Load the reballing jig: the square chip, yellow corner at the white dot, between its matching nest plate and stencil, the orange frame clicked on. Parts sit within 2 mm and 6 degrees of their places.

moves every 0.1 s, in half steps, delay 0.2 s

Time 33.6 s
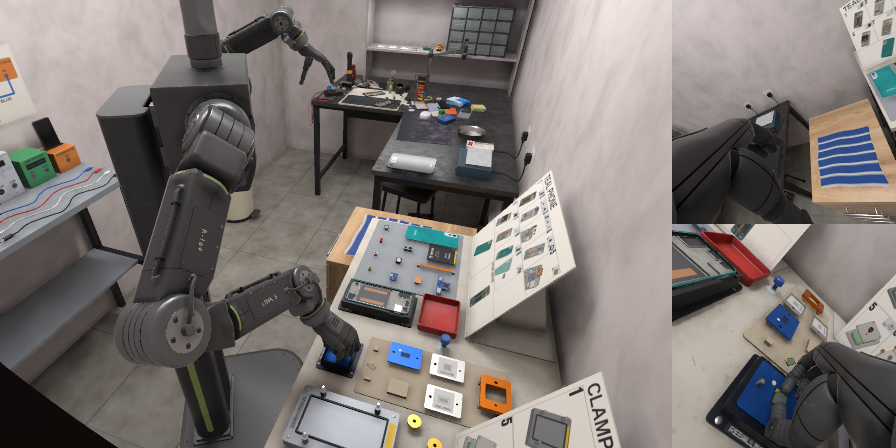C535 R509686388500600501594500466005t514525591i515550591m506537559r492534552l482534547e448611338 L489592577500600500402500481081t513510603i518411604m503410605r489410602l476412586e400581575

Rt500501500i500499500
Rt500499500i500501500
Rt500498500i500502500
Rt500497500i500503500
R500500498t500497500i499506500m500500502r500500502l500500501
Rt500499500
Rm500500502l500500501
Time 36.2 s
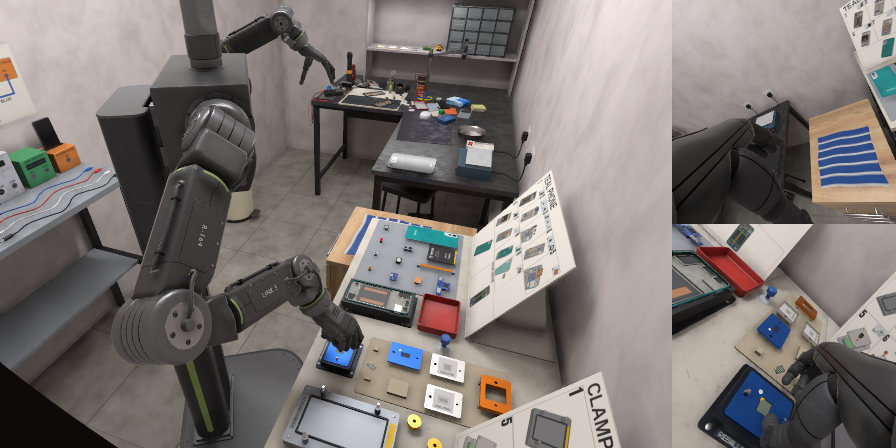C535 R509679388500600501594500466041t514507603i515576605m504544589r492534556l483533550e449607336 L490592577500600500402500481081t513510603i518411604m503410605r489410602l476412586e400581575

Ri503505499m501524502
Rt499497499m500510499
Rm500506500
Rt500503501i500497501m500498500
R514498496500488502500t500510501i500491501m500491500e525482489
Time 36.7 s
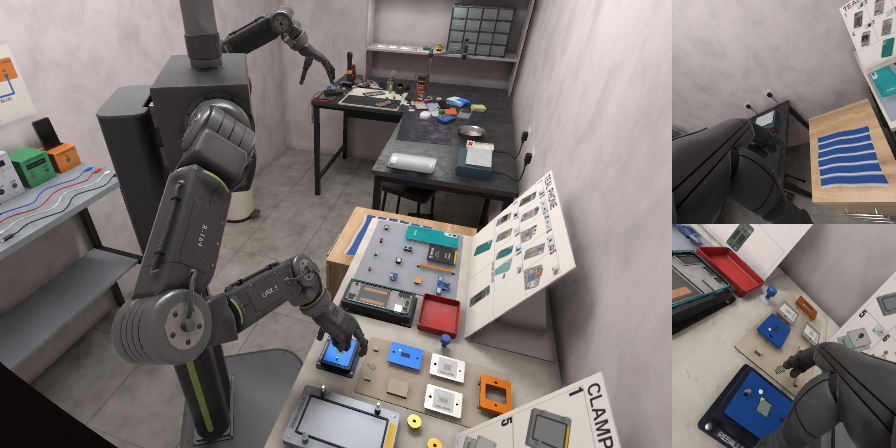C535 R509679388500600501594500466081t512490603i520589604m505589605r492534556l483533550e449607336 L490592577500600500402500481081t513510603i518411604m503410605r489410602l476412586e400581575

R534496494501472506500i500492501m500488500e552460478
R559494491501450510500i500494500m500495500
R577492489502434514500t500504500i500495500m500496500
R589490488502424514500t500507501m500497500r500500499l500500499
R593488486501420512500t500502500i500499500m500499500r499500500l499500500
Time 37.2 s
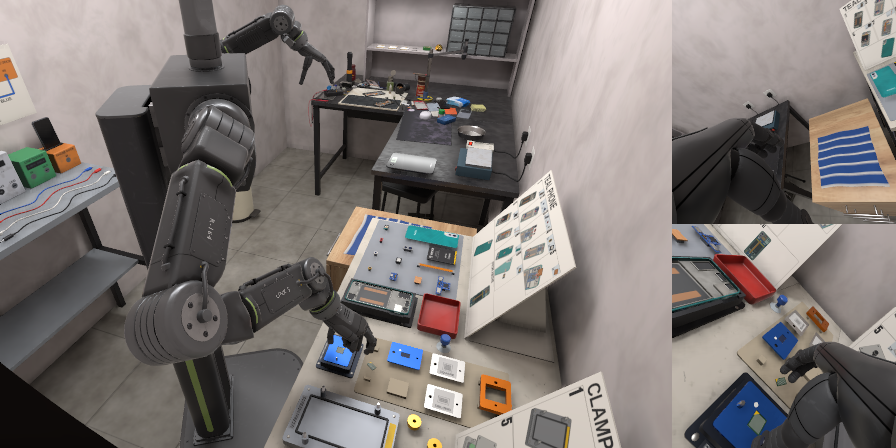C535 R516679387495600500599505489066t513500604i520579605m505578605r492534556l483533550e460599332 L489592577500600500402500481081t513510603i518411604m503410605r489410602l476412586e400581575

R595488485501418508500i500499500m500499500
R595488485500418504500
R595490485502418498500l501500500
R595492485503418494500l501500500
R595494485507418491500
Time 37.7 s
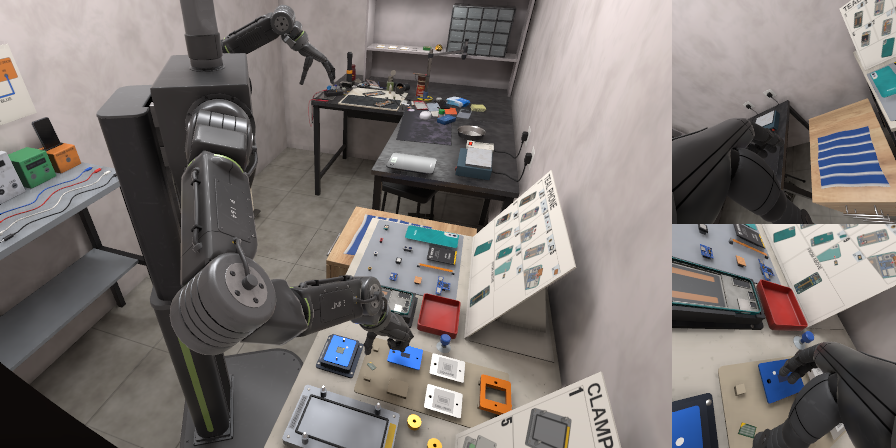C535 R535677384489599494588512545062t513502604i520577605m505576605r491534555l482533550e474591332 L490592577500600500402500481081t513510603i518411604m503410605r489410602l476412586e400581575

R595494485509418489500
R595498487513418489500
R595504489517422488500
R586512492517436490500
R572520496511458493500
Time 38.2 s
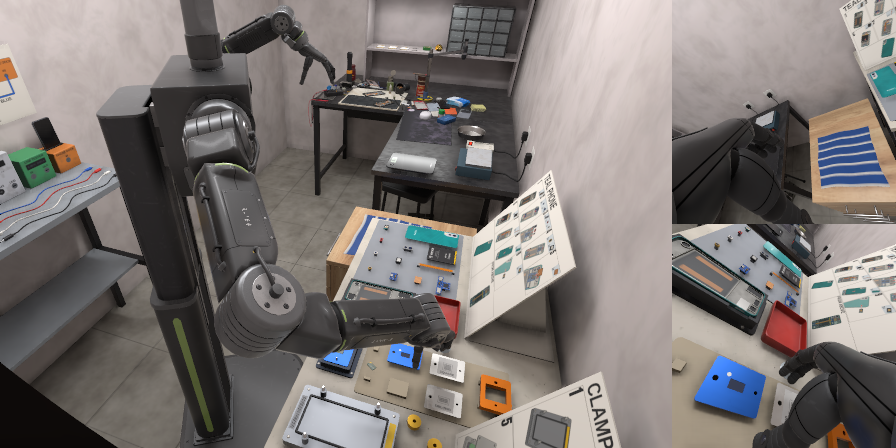C535 R556677381497600497549504587062t513502604i520576605m505576605r491534556l482533550e483604339 L490592577500600500402500481081t513510603i518411604m503410605r489410602l476412586e400581575

R546518497506478495500
R522512498
hold
hold
hold
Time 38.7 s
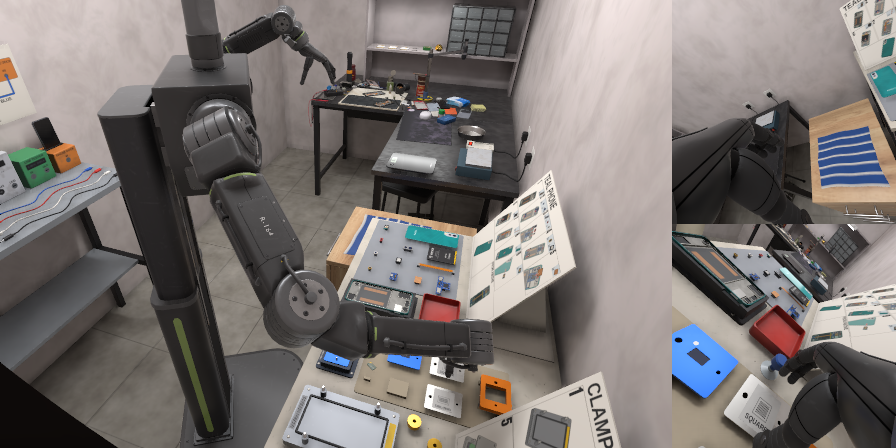C535 R566680381501600502532497595062t513502604i520576605m505576605r491534556l482533550e492612349 L490592577500600500402500481081t513510603i518411604m503410605r489410602l476412586e400581575

hold
R498510500
R498520500498500502500
R496528498
R498528500
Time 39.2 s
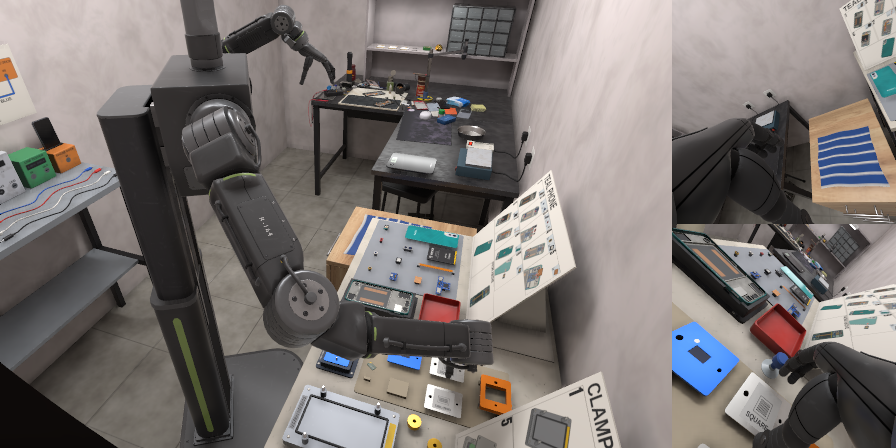C535 R566682381500600502532498595062t513502604i520576605m505576605r491534556l482533550e492613350 L490592577500600500402500481081t513510603i518411604m503410605r489410602l476412586e400581575

R498526498
R498522500
hold
R498506498
hold
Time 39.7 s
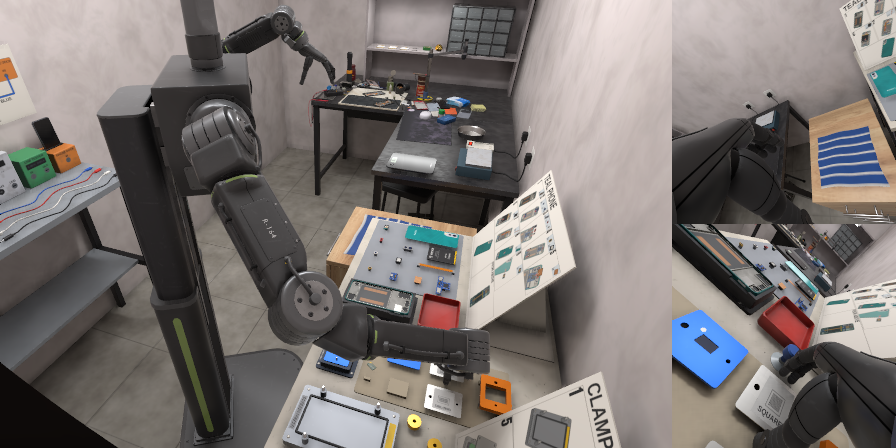C535 R566687381500600501532499595062t513502604i520576605m505576605r491534556l482533550e493615352 L490592577500600500402500481081t513510603i518411604m503410605r489410602l476412586e400581575

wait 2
Rt500506500i500495500m500495500
hold
Rt500506500i500495500m500495500
Rt500502500i500499500m500499500
Rr500500499l500500499
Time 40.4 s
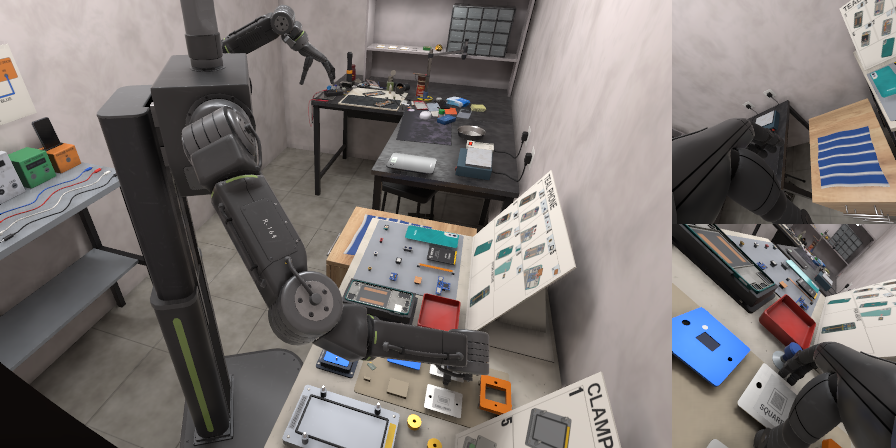C535 R566687380500600501532499595054t513506604i520572605m505573605r491534556l482533550e493615352 L490592577500600500402500481081t513510603i518411604m503410605r489410602l476412586e400581575

Rt500501500
Rt500503500i500499500m500498500r500500498l500500498
hold
hold
Rt500502500i500498500
hold
